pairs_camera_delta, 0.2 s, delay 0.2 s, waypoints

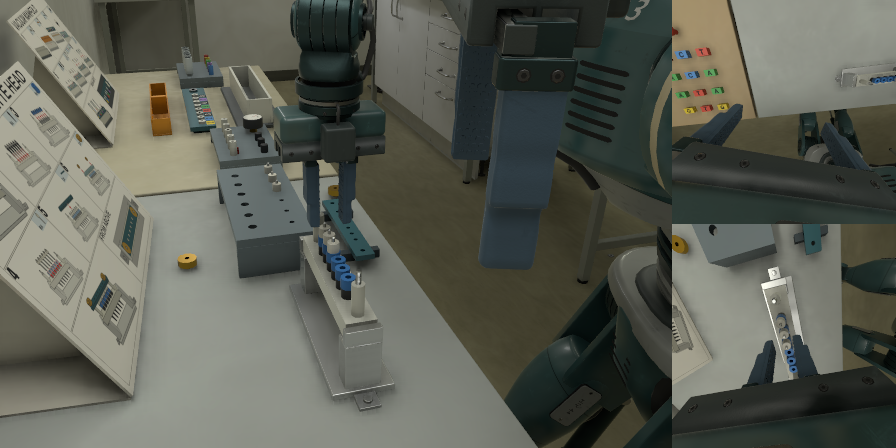R -8 -13 701, -1 89 45, 96 -12 24, 26. L 73 -22 299, 0 89 46, 7 -45 89, 110. Base. Camera 458, 0 -89 -46

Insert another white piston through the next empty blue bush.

R: position x=-25 y=-47 z=+65 rotation rx=+0.1 ry=-0.4 rz=-0.6 | L: position x=+0 y=+0 z=+0 | base forward=+0 left=+0 turn_left=+0.0
